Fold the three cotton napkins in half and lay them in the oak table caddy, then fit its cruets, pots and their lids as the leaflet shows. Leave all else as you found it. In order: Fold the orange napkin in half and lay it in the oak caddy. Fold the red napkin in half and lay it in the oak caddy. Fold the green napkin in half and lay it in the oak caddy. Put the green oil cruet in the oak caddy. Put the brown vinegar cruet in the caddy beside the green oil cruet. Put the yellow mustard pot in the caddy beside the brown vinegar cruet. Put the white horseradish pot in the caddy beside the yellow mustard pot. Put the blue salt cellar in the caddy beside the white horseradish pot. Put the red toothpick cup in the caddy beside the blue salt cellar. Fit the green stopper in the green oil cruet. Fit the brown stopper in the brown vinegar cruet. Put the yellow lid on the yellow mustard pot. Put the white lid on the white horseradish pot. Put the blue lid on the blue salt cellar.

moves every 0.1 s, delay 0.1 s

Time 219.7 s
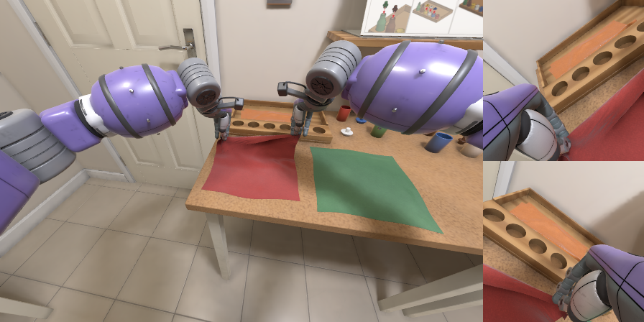C542 R541569358500600500517500599000t514551620i523552624m504556626r488549622e589524277 L487576362500600500483500401000t515453621i517443626m504445624r488449622e420536297 E508542

R503521519 L501512510
R502521517 L501511509
R502518515 L501509507
R501513512 L500507505
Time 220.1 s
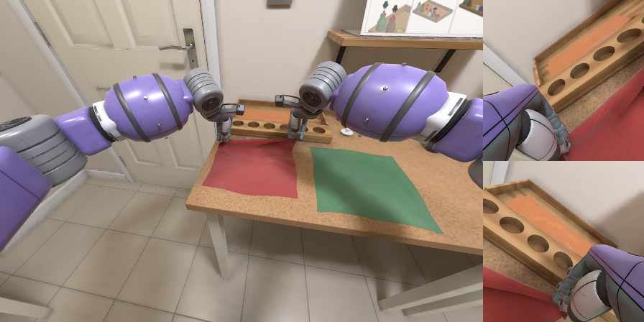C542 R542578365500600500517500599000t514551620i523552624m504556626r488549622e585529280 L488581366500600500483500401000t515453621i517443626m504445624r488449622e422539298 E508542

R501509508 L500504503
R501505504 L500502502
hold
R501501501
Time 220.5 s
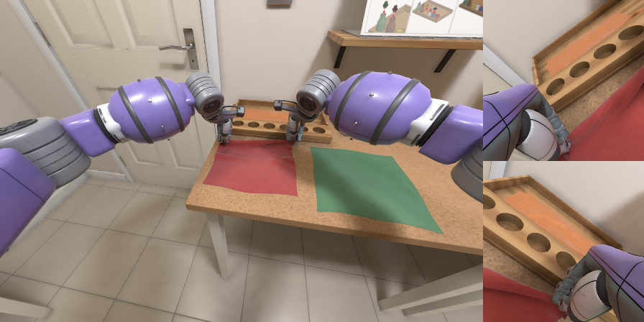C542 R543581368500600500517500599000t514551620i523552624m504556626r488549622e582531282 L488582368500600500483500401000t515453621i517443626m504445624r488449622e423540298 E508542

hold
hold
R500499500t504518490i497485493
Rt503511494i497489495m501492496r500502500 L500499501t503485493i503517494m500504498r500498500
R500498500t501495501i498499499m500499498r500507500 Lt501501500i504506498m500499500r500493500
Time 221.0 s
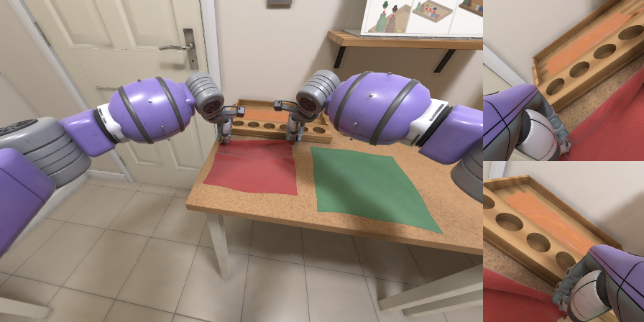C542 R543581369500600500517500599000t514551620i524551624m504556626r488549622e582531282 L488582368500600500483500401000t515453621i517443626m504445624r488449622e423540298 E508542

Rt501487504i498504501m500501500r500507500 Lt500510503i503501499m500497501r500492500
R500498500t501480505i499510501m500508500r500512500 L500499501t499516503i502495499m500491501r500490500
Rt502483504m500508501r500508500 Lt499517502i501493499r500493500
R500499500r500506500 Lt500510501i501494501m500495501
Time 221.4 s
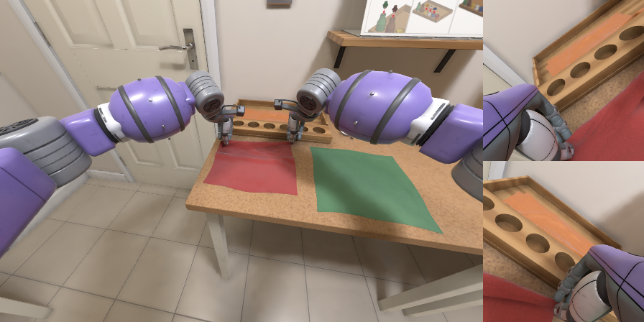C542 R543581369500600500517500599007t515536624i521558625m504558625r488559622e582531282 L488582368500600500483500401009t515465624i521441625m504440625r488440622e424540298 E508542

Rt500497500m500505501 Lt500502500m500499500
Rm500505501
hold
Ri500501500m500506502r500501500 L500499500m500499500r500499500
R500499501m500507502 L500498501
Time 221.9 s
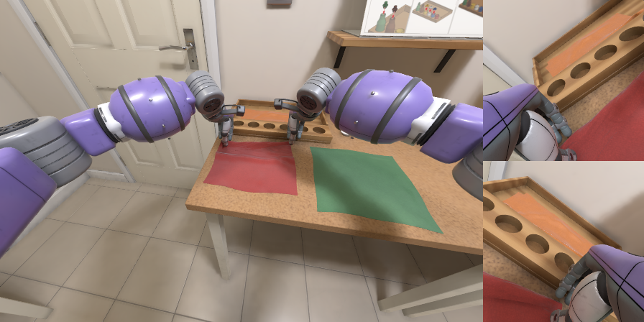C542 R543580369500600500517500599016t515531624i521563626m504561624r488563622e582531282 L488582368500600500483500401017t515470624i521437626m504437625r487437622e424540298 E508542

R499497501t500498500i500502500m500509502r500502500 L500496501t500502500i500498499m500498500r500497500
R498494500i500502500r500502500 L501493501i500498500m500498500r500498500
R497490499t500498500m500506501r500502500 L501490501t500502500r500498500e500493501
R497486498t500496500i500504500m500503500r500504500 L500486501t500504500i500496500m500496500r500496500e501491502
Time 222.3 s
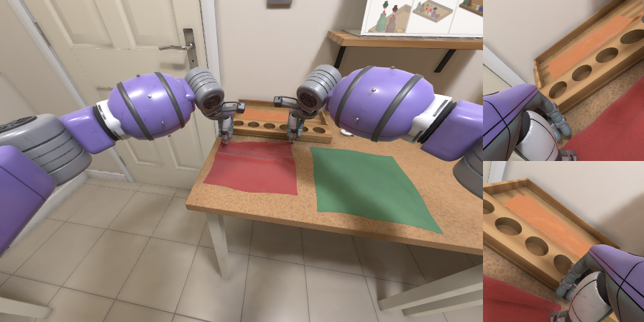C542 R542578368500600500517500599023t515529625i521565626m504569626r488565622e582530282 L488580368500600500483500401021t515471624i521435625m504435625r487434622e424539298 E508542

R497484497t500497500i500502500m500499499r500502500 L499484500t500503500i500498500m500498500r500498500e499489501
R498484492t500494500i500506500m500502499r500506500 L499483497t500506500i500494500m500494500r500494500e498491500
R498484487t500498500i500502500m500499500r500502500 L499483493t500502500i500498500m500498500r500498500
R498486480t500493500i500507500m500505500r500507500 L499484488t500507500i500493500m500493500r500494500
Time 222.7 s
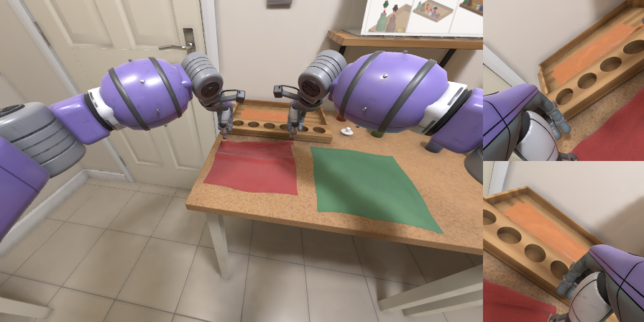C542 R541571366500600500517500599030t515525624i521569626m504571625r488570622e583527281 L488573368500600500483500401030t515476624i521431626m504431625r487430622e424535299 E508542

R496488475t500498500i500502500m500501500r500502500 L498485484t500502500i500498500m500498500r500499500
R497489475t500493500i500506500m500506500r500506500 L498487484t500507500i500493500m500494500r500494500
R497491478t500499500i500501500m500501500r500501500 L498491486t500502500i499499500m500499500r500498500
R498495484t500495500i500504500m500505500r500504500 L499494490t500505500i499496500m500496500r500495500
